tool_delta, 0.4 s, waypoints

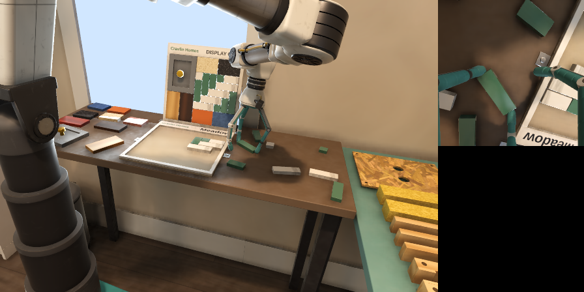R 104 460 884, -13 99 -10, -92 -8 38, 91, tips 0 -54 200, 42 24 199, -45 27 199. Base. Camera 477, 2 47 88, 100 -5 0

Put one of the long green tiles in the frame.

R507515477499498510483t500506500i498498500m505494500
